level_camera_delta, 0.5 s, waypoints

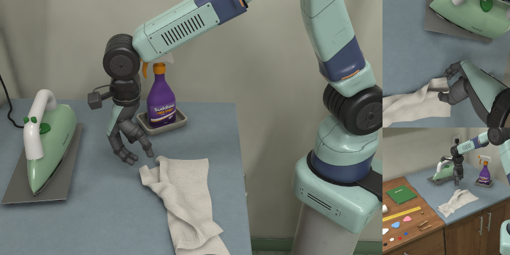R -119 565 694, 52 81 -25, -73 58 36, 44, tips 15 17 124, 23 76 125, 6 77 125, -10 40 66, -21 40 60. Camera 635, 0 57 82, 100 0 0

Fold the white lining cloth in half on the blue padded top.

R493507497500444500500t500500500i500500500m500500500r500500500l500500499
